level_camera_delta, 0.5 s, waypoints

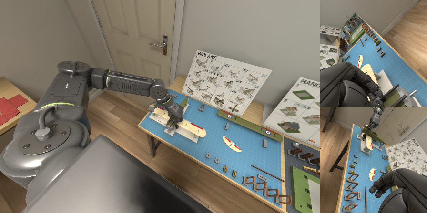R 513 391 -97, 0 100 0, -48 0 88, 50, tips 13 8 104, 20 70 105, 5 70 105, -8 34 55, -18 33 50. L 73 514 305, 2 100 6, -88 -1 47, 2, tips 13 -32 104, 19 -45 105, 6 -46 105, -8 -36 47, -19 -35 43. Base. Head 32 53. Camera 1436, 0 79 61, 100 0 0

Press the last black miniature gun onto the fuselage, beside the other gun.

R500500501500500500501t500500500i500500500m500500500r500500499l500500500 L500510500500500500498t503482492i498511495m499507497r500501501l500500500 B500500500
